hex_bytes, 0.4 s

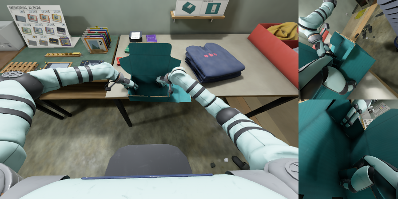R 84 544 447, 13 96 23, -86 -1 52, 0, tips 15 29 104, 17 40 105, 3 42 103. L -116 533 399, 1 99 17, -100 0 4, 20, tips 14 -29 102, 17 -62 106, 3 -61 103. Base. Head -1 52. Camera 1360, 0 85 52, 100 0 0

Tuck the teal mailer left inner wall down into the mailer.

800800800800800800FFF80080080080080080080080080080C82D7ED800800800FFF8047997E580183D7E980C8617F6800800800800800
